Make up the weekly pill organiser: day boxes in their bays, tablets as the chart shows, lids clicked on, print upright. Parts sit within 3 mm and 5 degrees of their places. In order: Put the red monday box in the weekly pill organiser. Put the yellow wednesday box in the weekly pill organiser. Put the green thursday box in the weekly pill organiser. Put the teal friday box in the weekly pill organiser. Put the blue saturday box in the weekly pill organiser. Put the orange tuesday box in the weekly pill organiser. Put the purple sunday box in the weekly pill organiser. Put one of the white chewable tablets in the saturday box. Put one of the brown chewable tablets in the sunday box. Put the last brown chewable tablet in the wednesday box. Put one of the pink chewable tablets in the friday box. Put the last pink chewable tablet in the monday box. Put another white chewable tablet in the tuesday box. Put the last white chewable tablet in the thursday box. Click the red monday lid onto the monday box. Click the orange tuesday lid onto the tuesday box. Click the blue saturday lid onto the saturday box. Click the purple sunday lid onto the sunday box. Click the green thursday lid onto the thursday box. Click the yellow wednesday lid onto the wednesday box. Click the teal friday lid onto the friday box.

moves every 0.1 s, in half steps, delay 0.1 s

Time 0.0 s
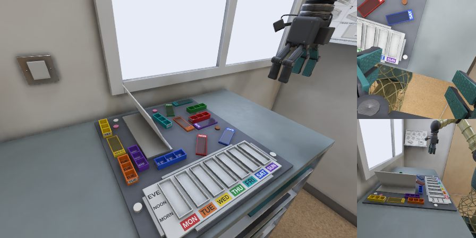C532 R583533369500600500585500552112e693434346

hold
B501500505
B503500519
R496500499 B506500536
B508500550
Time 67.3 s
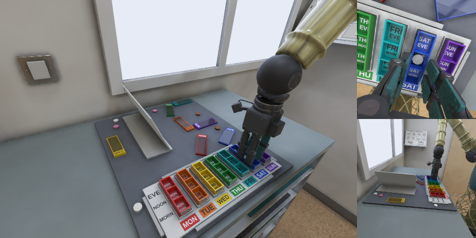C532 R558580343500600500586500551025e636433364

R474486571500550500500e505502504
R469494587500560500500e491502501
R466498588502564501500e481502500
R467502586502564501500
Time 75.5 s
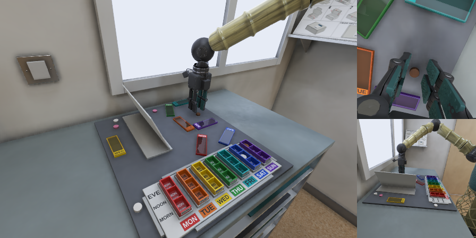C532 R527584417500600500585500552031e625464387

hold
R500508500
R500518500
R500522500
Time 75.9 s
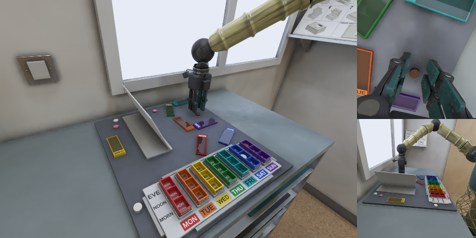C532 R527586417500600500585500552031e624465388

R501518498
R501510498
hold
hold
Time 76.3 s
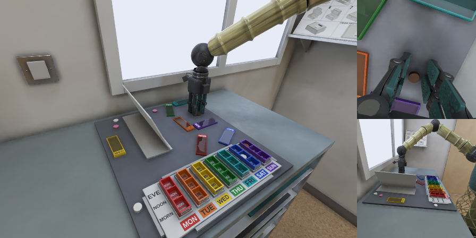C532 R527588417500600500585500552031e623465388

R500498500502500501485
hold
R501498498500500500500
hold
hold
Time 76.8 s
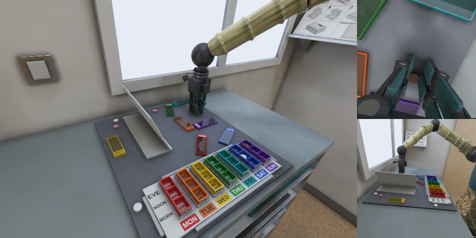C532 R527588418500600500585500552019e623465388

R500500500500500500496
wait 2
R499480489
R499462477e514480490
R497456442e512468483
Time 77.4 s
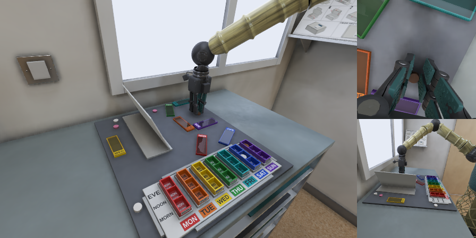C532 R527585415500600500585500552019e624463387

R496464413e506458475
R495474396e495454469
R495482389e491458470
R495486389e486460471
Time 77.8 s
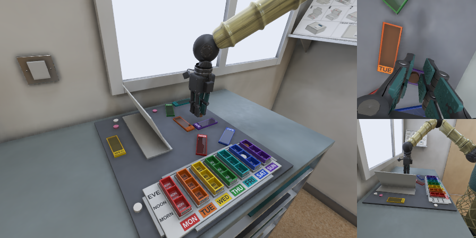C532 R526578395500600501585500552019e624453380

R495490389e482462469
R495492389e477464466
R494494391e473468464
R494494391e470468463
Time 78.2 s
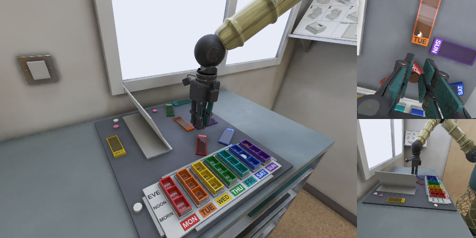C532 R524577371500600501585500552019e619445372

R495498389e466470462
R495500389498498499500
R495502389
R496502392e457474457
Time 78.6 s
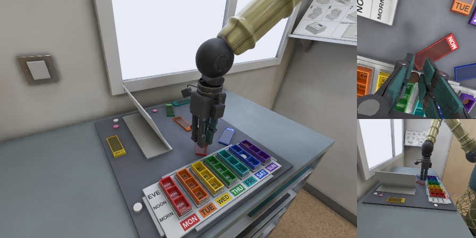C532 R523576347500600501585499553019e610437362

R495506396e454480458
R497514424
R496518453
R498512479
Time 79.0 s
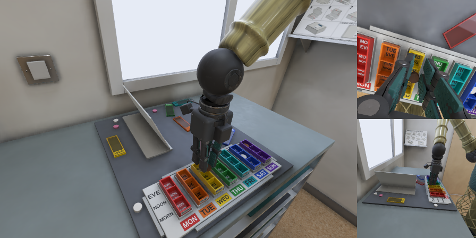C532 R522579330500600501585499553019e600434354

hold
hold
R500500500
R498502499500500500509
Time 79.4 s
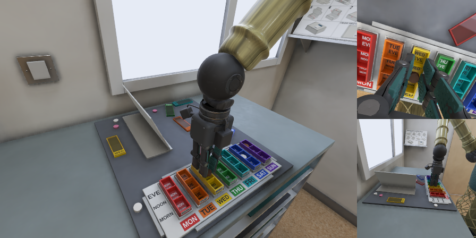C532 R522579329500600500585500553019e600434354

R498508499
R499514502
R499512502
hold
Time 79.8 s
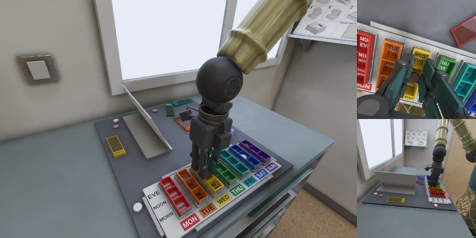C532 R522582329500600500585500553019e598435354

hold
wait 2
R500500500500500500511
hold
hold
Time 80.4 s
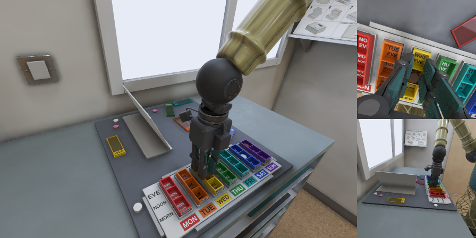C532 R522582329500600500585500553031e598435354

hold
hold
hold
R496488507
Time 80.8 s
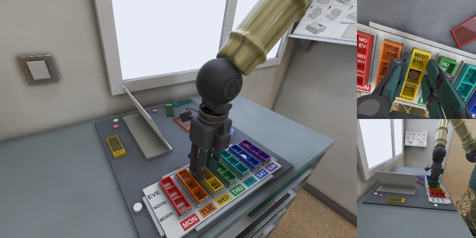C532 R522582329500600500585500553030e598435354

R489476522
R476478551e522516530
R464488575e516530543
R457494589e510536543
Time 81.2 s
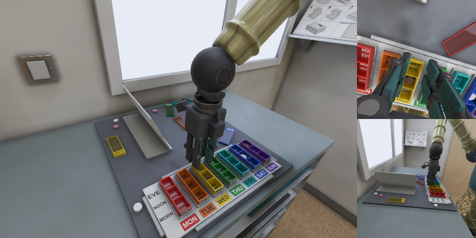C532 R517578339500600500585500553031e602438360

R456496593e505536537
R457496589e499536535
R455496589e496536532
R455500591e491536529
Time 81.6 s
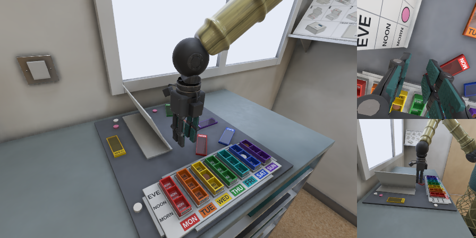C532 R508577360500600500585500553031e603447368

R457502591e488538526
R457500589e486538525
R455502589e482542524
R455504591e479542521
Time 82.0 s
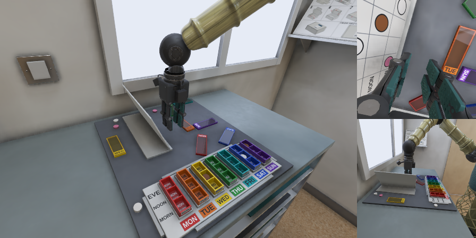C532 R499577380500600499585500553031e600456374

R455506589e476544518
R455506589e474546517
R456508587e470550516
R456512587
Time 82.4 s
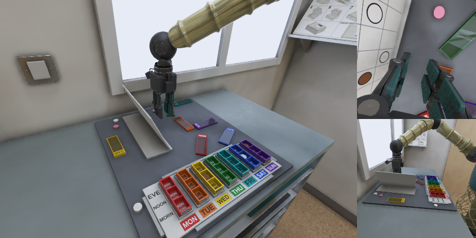C532 R490579400501600499585500553031e594467379

R457516583
R468520563
R480520538
R491512516
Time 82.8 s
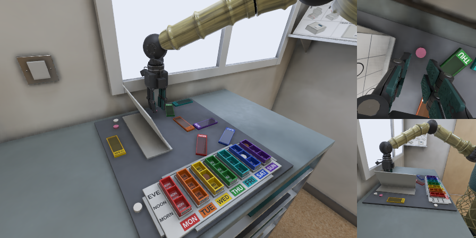C532 R483583414501600499585500553031e587477380

R495502503
hold
hold
hold
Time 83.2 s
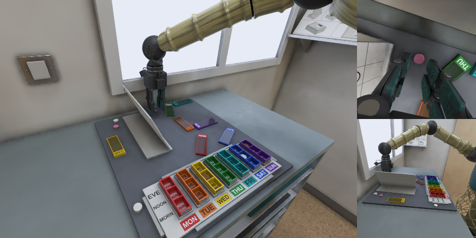C532 R482584415500600500585500553031e586477380

hold
R503510499
R502518501
R502522501e502514507
R500518500
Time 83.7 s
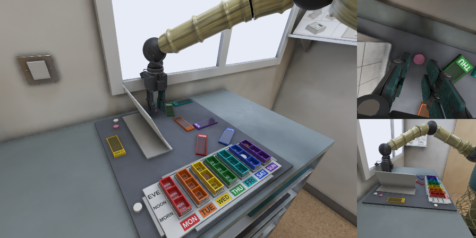C532 R483586415500600500585500553031e586479381

hold
hold
hold
hold
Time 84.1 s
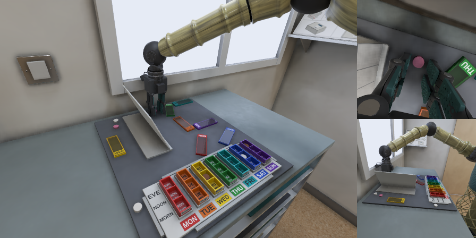C532 R483588415500600500585500553031e586480381

hold
R501500498
hold
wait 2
R500500500500500500485
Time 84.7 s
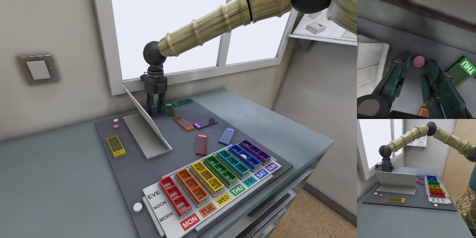C532 R483588415500600500585500553031e586479381

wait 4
R500498500500500500496
hold
hold
hold
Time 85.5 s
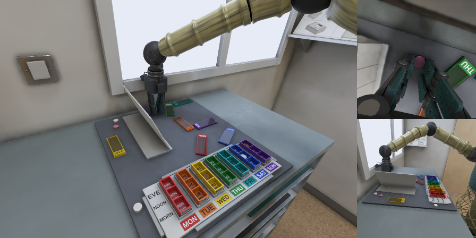C532 R483588415500600500585500553019e586480381

R504482493
R514466483
R533460460
R551464436e553442498
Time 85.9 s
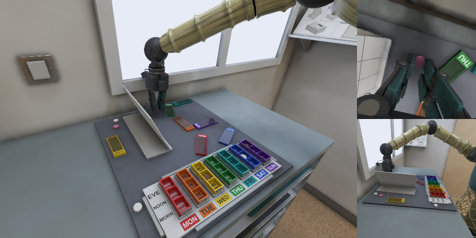C532 R486583411500600500585500553019e590473380

R563472425e562440496
R568482425e557444493
R568488423e554448490
R567488420e550450488
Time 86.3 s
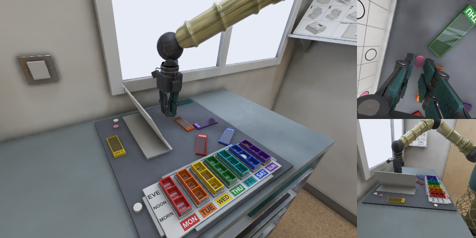C532 R500578394499600501585500553019e603460378

R567492420e546454487
R567494420e545456485
R567496420e543458482
R567496420e539460481
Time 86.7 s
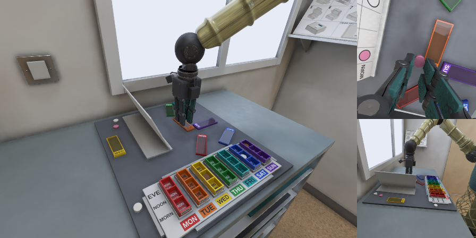C532 R514577377499600501585500553019e613450375

R567498420e536460480
R567498420e532462479
R569500421e531464476
R566502422e527466475
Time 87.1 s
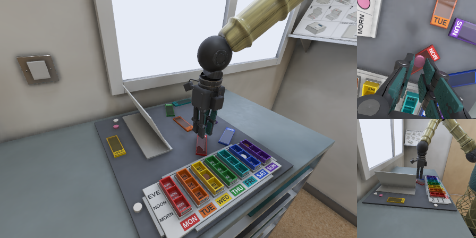C532 R529576360499600501585500553019e620441369

R566504422e521468473
R563508425e515470473
R547514443e504480480
R527516467e495492490
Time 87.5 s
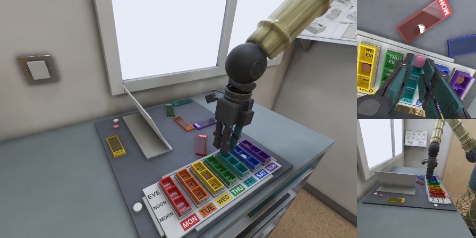C532 R542578344499600501585500553019e623434363

R510512487e494500498
R503506497e497502501
Re499502502
hold
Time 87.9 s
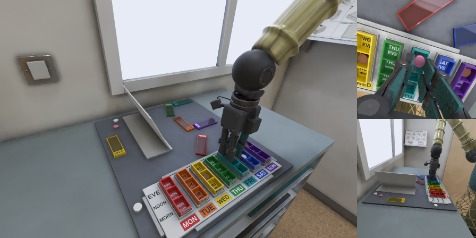C532 R543580342500600500585500553019e622434363

R501500498500500500509
R501508498
R501514498
R498512499
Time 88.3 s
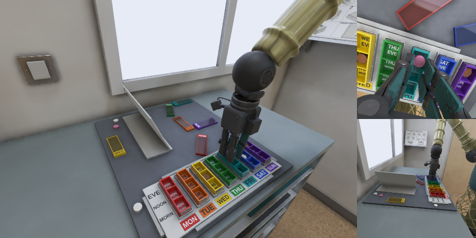C532 R544581342500600500585500553019e621434363

hold
hold
hold
R501498498500500500511
hold
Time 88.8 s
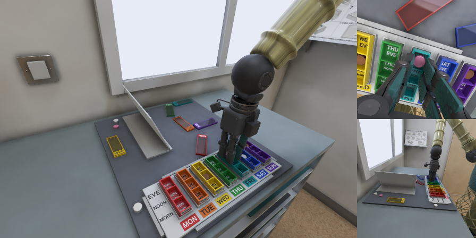C532 R543582342500600500585500553019e620435363

hold
R500500500
hold
hold
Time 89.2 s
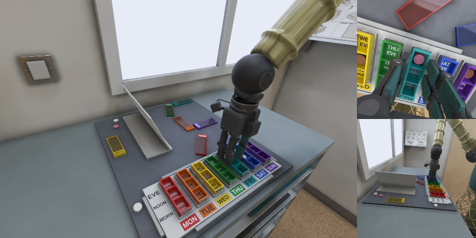C532 R543582342500600500585500553030e620435363

R498476499
R494450500e535488496
R477426499e537486495
R458416500e526488491
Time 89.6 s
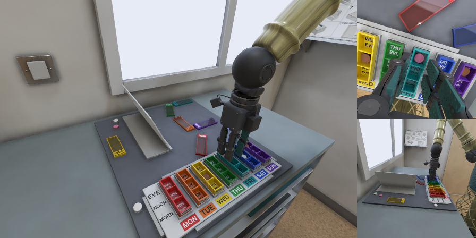C532 R542575342500600500585500553031e626432362

R432420502e499492489
R415430505e473498492
R403442508e452502491
R399452508e440508492
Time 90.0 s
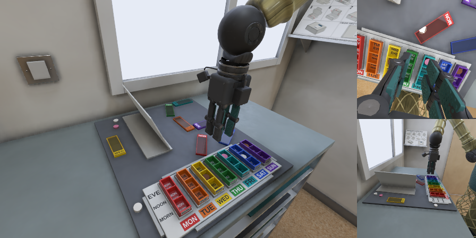C532 R527558343500600500585500553031e622431360

R396462511e433512494
R393468515e429518492
R392476518e425522491
R393480521e423526493
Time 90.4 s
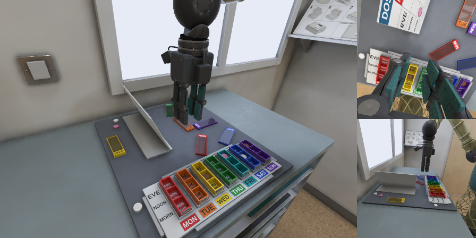C532 R504549347501600500585500553031e606435358

R394486525e422530495
R394492532e422538495
R396500539e421544496
R398506544e421550496
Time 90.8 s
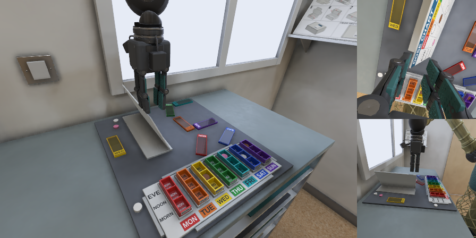C532 R481547353501600500585500553031e589443357

R404516552e425556500
R410528560e426566502
R421542565e433570506
R432556569e439576508
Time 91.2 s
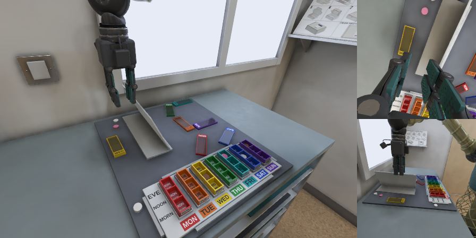C532 R461551365501600499585500553031e572458358

R448572566e448576511
R463586560e458576514
R474596549
R485600535
